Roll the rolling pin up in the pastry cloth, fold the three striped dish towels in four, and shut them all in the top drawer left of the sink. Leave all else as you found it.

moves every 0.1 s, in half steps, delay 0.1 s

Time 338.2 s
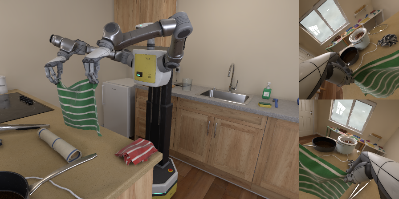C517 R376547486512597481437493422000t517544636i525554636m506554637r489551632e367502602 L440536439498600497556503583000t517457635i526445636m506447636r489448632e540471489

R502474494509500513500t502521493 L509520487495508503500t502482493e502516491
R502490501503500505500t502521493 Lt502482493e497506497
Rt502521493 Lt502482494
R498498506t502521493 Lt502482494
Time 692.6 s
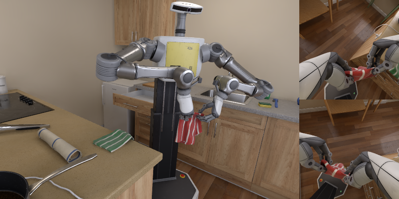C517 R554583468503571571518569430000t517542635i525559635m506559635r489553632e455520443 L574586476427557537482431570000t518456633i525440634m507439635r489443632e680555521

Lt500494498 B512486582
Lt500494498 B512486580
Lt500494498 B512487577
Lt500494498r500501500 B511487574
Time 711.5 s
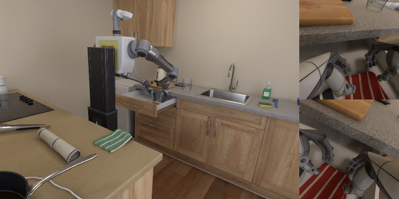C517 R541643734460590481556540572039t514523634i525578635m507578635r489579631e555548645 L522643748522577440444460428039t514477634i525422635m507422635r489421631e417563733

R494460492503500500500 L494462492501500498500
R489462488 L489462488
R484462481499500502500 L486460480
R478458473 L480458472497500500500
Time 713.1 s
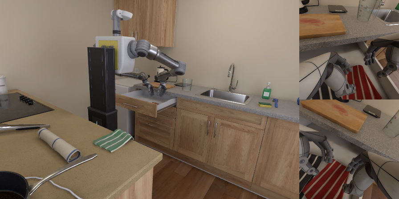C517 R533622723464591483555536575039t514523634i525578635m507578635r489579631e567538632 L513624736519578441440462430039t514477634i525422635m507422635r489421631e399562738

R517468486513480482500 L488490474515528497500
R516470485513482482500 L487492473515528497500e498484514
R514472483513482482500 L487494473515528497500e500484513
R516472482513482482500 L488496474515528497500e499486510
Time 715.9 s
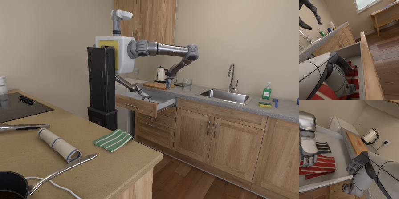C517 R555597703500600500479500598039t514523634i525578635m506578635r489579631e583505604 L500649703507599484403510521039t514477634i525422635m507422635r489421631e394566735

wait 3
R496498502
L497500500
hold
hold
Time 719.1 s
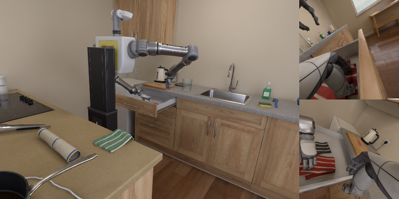C517 R555598704500600500479500598039t514523634i525578635m506578635r489579631e583505605 L502653703512598486404515524045t514478633i525416635m507416635r489417632e394569732

Lt498511501
Lt498510501
R497498500
Lt498509501i500499500m500499500r500499500
L497506500500502500500t498512500i500495500m500495500r500495500
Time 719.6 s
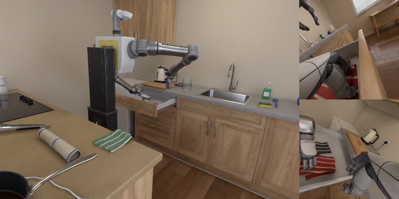C517 R555598704500600500479500598039t514523634i525578635m506578635r489579631e583505605 L502653703512598486404515524051t513483634i525416635m507416635r489415631e395569732

L498506499502504501500t498514500i500495500m500495500r500495500
L500506497500504503500
L501506496500504503500t498510500
hold
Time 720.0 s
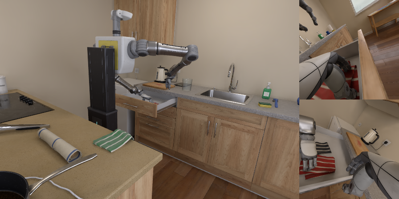C517 R555598704500600500479500598039t514523634i525578635m506578635r489579631e583505605 L502653703510599487404513526063t512490634i525411635m507411635r489410631e397568734

Lt500501500i500501500r500501500
L494506500t500492500i500504500m500502500r500505500
Lt501487499i500506500m500503500r500506500
Lt501486499i500506500
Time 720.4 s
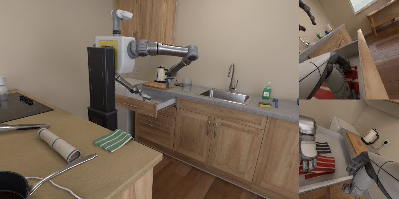C517 R555598704500600500479500598039t514523634i525578635m506578635r489579631e583505605 L503653703509599487404512527064t512492634i525412635m507411635r489412631e398567734

Lt501489500i500505500m500504500r500504500
Lt500494500i500505500m500505500r500506500
Lt500497500m500505500r500506500
Lt500499500m500504500r500506500
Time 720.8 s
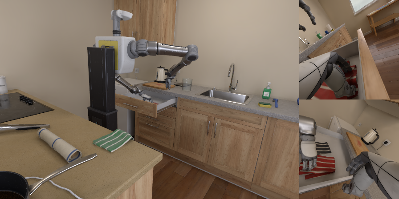C517 R555598704500600500479500598039t514523634i525578635m506578635r489579631e583505605 L503653703509599487404512527045t514479634i525420635m506416635r489419631e398567734

Li500501500m500503500r500504500
L496502499498502499500m500501500r500502500
L494500498497502495500t499503500i500497500m500498500r500496500
L493500499497500492500t499506500i500493500m500494500r500490500
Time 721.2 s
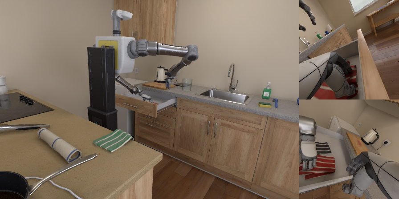C517 R555598704500600500479500598039t514523634i525578635m506578635r489579631e583505605 L503653703509599487405513527041t514478634i525422635m506420635r489425631e398567734

L492498501498500490500t499507500i500492500m500493500r500489500
L492498501498500490500t499507500
L492498501498500490500t499507501
L493498502498500493500t499506501
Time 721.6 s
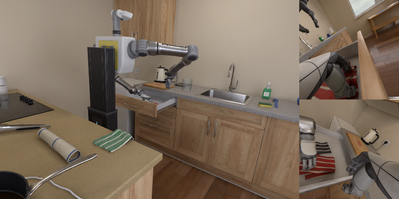C517 R555598704500600500479500598039t514523634i525578635m506578635r489579631e583505605 L502653703515598485406519527052t513482633i525414635m507413635r489413631e395568734

L494500500t499506501
hold
hold
L494504500t500498500i500503500m500503500r500503500
L492504501t501496500i500505500m500505500r500505500
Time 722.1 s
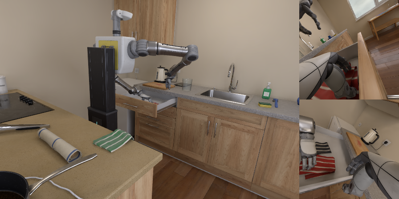C517 R555598704500600500479500598039t514523634i525578635m506578635r489579631e583505605 L502652703518597484406522527055t513485634i525414635m507413635r489413631e393568733

L489504501498500499500t501496500m500505500
L492504501t500496499i500501500m500501500r500505500
L494504500500500497500t500501500i500500501m500501500r500501500
Lt500499500i500501500r500502500
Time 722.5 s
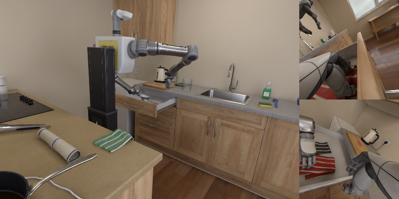C517 R555598704500600500479500598039t514523634i525578635m506578635r489579631e583505605 L500653704518597484406522527045t514479634i525418635m506417635r489419631e392568734

Lt500495500i500504500m500502500r500504500
Lt500502501i500501500m500501500r500499500
Li500499500
Lt499505501m500499500
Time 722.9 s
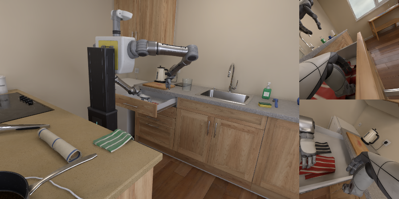C517 R555598704500600500479500598039t514523634i525578635m506578635r489579631e583505605 L500653704519597484406523527041t514477634i525420635m506419635r489420632e392568733

hold
L498504499500500506500t499506500
L498506499502500510500
L500506497502500510500t499507500
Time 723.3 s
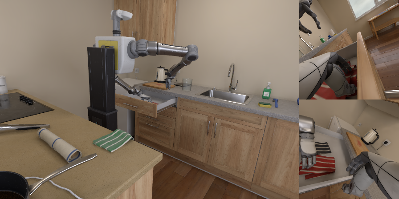C517 R555598704500600500479500598039t514523634i525578635m506578635r489579631e583505605 L501653704516597485406520527044t514478634i525418635m506418635r489418632e393568734

L498506499502498510500t499506501
L497506497502500510500t499506501
L496508499502500510500t499506501
L496508499502500510500t499506501
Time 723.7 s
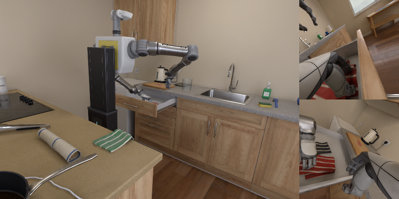C517 R555598704500600500479500598039t514523634i525578635m506578635r489579631e583505605 L501653704509599487405513528045t514479634i525418635m506418635r489418632e396566735

L497508500503500508500t499507501
hold
L494508500500500503500
hold
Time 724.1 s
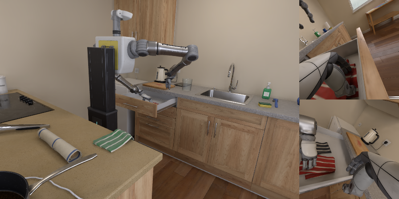C517 R555598704500600500479500598039t514523634i525578635m506578635r489579631e583505605 L501654704504599488404508528045t514480634i525418635m506418635r489418632e399565736

hold
L496506499t498509500i500497500m500497500r500497500e510494504
L498506496500504500500t498513500i500495500m500495500r500495500e515492505
L501506496498506499500e517492504
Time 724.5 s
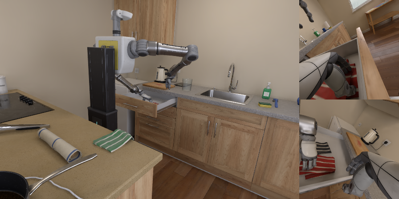C517 R555598704500600500479500598039t514523634i525578635m506578635r489579631e583505605 L501654703504599488404507528049t513482634i525417635m506417635r489416632e401564736

L500506497498504499500t498511499e515492505
hold
Lt499507500
Lt499503500i500501500
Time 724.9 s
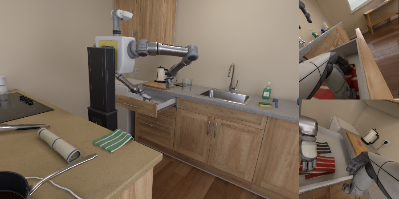C517 R555598704500600500479500598039t514523634i525578635m506578635r489579631e583505605 L502654703503599488405507530059t512489634i525414635m506414635r489413631e403563737

Lt500495500i500503500m500501500r500504500
Lt500492500i500504500m500502500r500505500
L497506497500502500500t500495500i500501500m500501500r500502500
L500504494500504500500t500500501i500495500m500496500r500495500
L502504494498506499500t499504500i500492500m500494500r500491500
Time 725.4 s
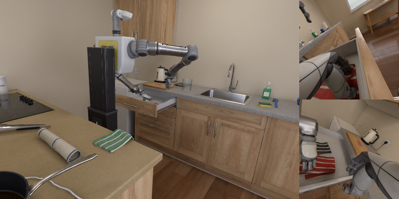C517 R555598704500600500479500598039t514523634i525578635m506578635r489579631e583505605 L502654703502599488405506531054t513486634i525416635m506415635r489417632e403562737

L502504494t499504500m500494500
Lt499503500m500496500r500496500
hold
L496504499500502497500m500499500
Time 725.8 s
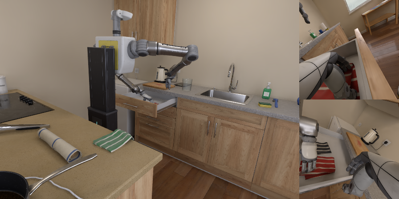C517 R555598704500600500479500598039t514523634i525578635m506578635r489579631e583505605 L503654702502599488406506533065t512490634i525409635m507408635r489408632e406561738

hold
L496506499500500500500
hold
hold
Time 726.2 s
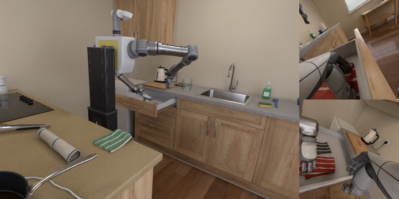C517 R555598704500600500479500598039t514523634i525578635m506578635r489579631e583505605 L503654702502599489406506534065t512490634i525409635m507408635r489408632e406561738

L497504497498502499500t500502500i500498500m500499500r500498500
L500504494498506499500t499506500i500495500m500495500r500495500
L502504494498506499500t499507500
L501504496500506500500
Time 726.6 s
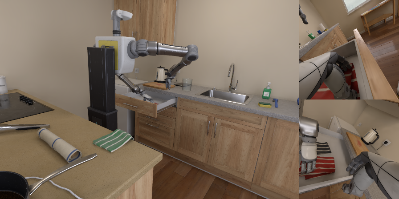C517 R555598704500600500479500598039t514523634i525578635m506578635r489579631e583505605 L503654701502599488407506536071t512493634i525405635m507405635r489405632e408560739

Lm500500501
hold
L494504500
Lt500502501
Lt499503500i500498500m500498499r500498500
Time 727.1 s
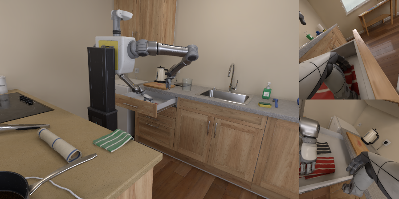C517 R555598704500600500479500598039t514523634i525578635m506578635r489579631e583505605 L504654701501599489408505538075t511495634i525404635m507404636r489403632e410558739

L496504499498502499500t499507500i500495500m500495499r500495500
L498506496498504499500r500496500
L498506496500506500500t499507499m500497500
L498506496500506500500
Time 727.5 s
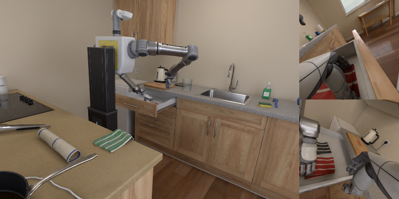C517 R555598704500600500479500598039t514523634i525578635m506578635r489579631e583505605 L504654700501599488408505540083t510499634i524400635m507400635r489399632e411557740

Li500501500m500501500r500501500
Lt500495501i500504501m500503501r500504500
Lt500488501i500507500m500504500r500507500
Lt500488501i500506500m500504500
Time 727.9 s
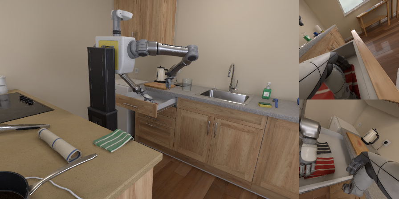C517 R555598704500600500479500598039t514523634i525578635m506578635r489579631e583505605 L505654700500599489409505542084t510501634i525401636m507401635r489402632e413556740

Lt500489501i500504500
Lt500492500i500502500m500503500r500503500
Lt500495500i500501500r500503500
Lt500497500r500503500
Lm500502500r500503500
L495498496
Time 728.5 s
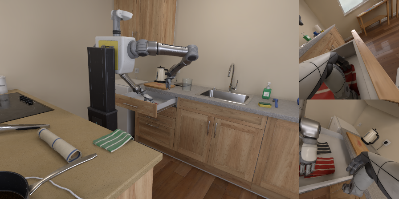C517 R555598704500600500479500598039t514523634i525578635m506578635r489579631e583505605 L504654700500599489409504542073t511496634i524407636m507405635r489409632e413556740

L495492496t500498500
L497484497r500501500
L498476499
L497470500i500497500m500498500r500493500
